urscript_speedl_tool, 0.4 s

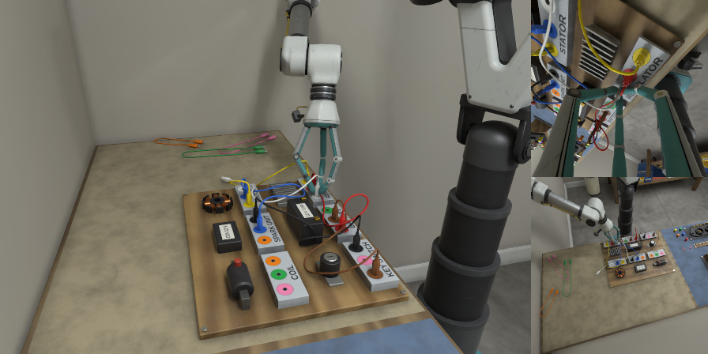R 121 438 824, -5 92 -38, 98 12 17, 6, tips 0 -9 198, 6 5 198, -10 5 199. Base. Camera 474, 0 44 90, 100 0 0

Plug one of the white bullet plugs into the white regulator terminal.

speedl(in_tool([0.000, -0.001, 0.000, 0.00, 0.00, 0.00]), a=5)
rq_move(255)
set_thumb([0.000, -0.027, 0.008])
set_index([0.031, 0.020, 0.011])
set_middle([-0.034, 0.019, 0.012])
set_base([0.000, 0.000, 0.000])
